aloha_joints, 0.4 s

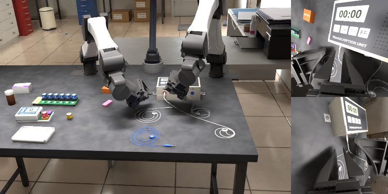R joints 29 54 59 68 38 15, 373 35 47, -40 68 -62, -5 66 75, 20. L joints 14 28 94 62 52 13, 350 110 59, -20 -58 -79, -6 81 -59, 22. Camera 1447 217 569, -88 -16 -44, -16 99 -4
[0.250, 0.490, 1.642, 1.075, 0.907, 0.222, 0.30, 0.508, 0.949, 1.028, 1.192, 0.670, 0.260, 0.26]

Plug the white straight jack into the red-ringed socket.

[0.163, 0.511, 1.404, 1.325, 0.908, 0.116, 0.30, 0.508, 0.949, 1.028, 1.192, 0.670, 0.260, 0.26]
